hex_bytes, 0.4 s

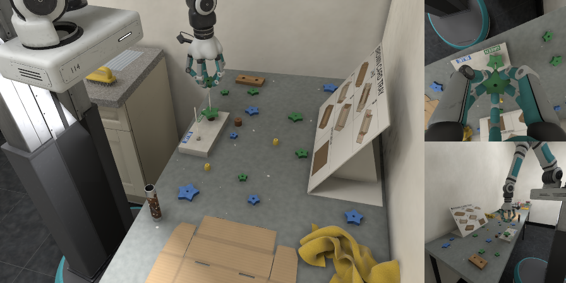R -56 589 1022, 0 100 0, 100 0 -4, 35, tips 0 -25 146, 25 -8 145, 15 21 145, -15 21 146, -24 -8 146. Base. Camera 1568, -5 64 77, 100 7 0

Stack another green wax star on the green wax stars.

7FB7EF936800800800DEE8008008007FD7E880780F8018067FA80980C800800800800800800
